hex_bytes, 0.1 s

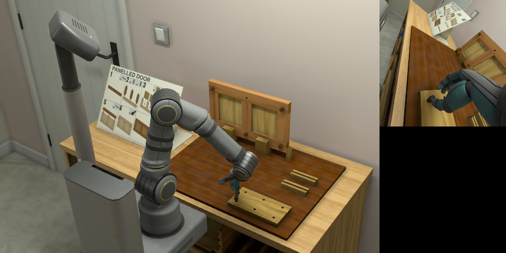R 80 1192 1441, 0 100 0, -13 0 99, 21, tips 13 22 104, 20 56 105, 5 57 105. Base. Camera 1269, -3 54 84, 100 6 0

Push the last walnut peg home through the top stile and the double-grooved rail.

7FE7FD829800800800BB8800800800800800800800800800800800800
